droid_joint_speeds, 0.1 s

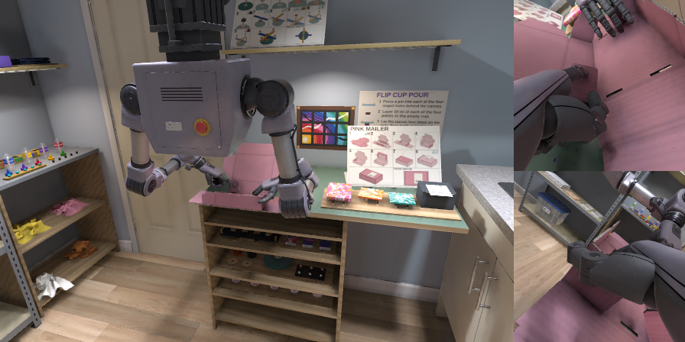R joints -1 9 88 -119 97 83, 330 -101 826, -7 25 -97, -14 96 26, 16, tips 73 73 84, 27 117 119, 5 90 125, -14 87 121, -40 101 104. L joints 3 17 90 -124 84 102, 408 166 833, 1 -6 -100, -22 97 -6, 1, tips 33 -77 90, 30 -142 98, 5 -44 74, -11 -40 66, -27 -37 60. Torso joints 741. Base. Camera -846 -445 1448, 89 29 -36, 29 -96 -4

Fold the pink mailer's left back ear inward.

[0.00, 0.01, 0.00, 0.01, 0.00, 0.00, 0.99, 0.000, 0.000, 0.000, 0.000, 0.000, 0.000, 0.000, 0.000, 0.000, 0.000, 0.000, 0.000, 0.000, 0.000, 0.000, 0.19, 0.31, -0.24, 0.38, 0.31, -0.44, 1.00, 0.000, 0.000, 0.000, -0.004, 0.017, 0.009, 0.000, 0.000, 0.000, 0.000, 0.000, 0.000, 0.000, 0.000, 0.000, 0.000, 0.000, 0.000, 0.00]
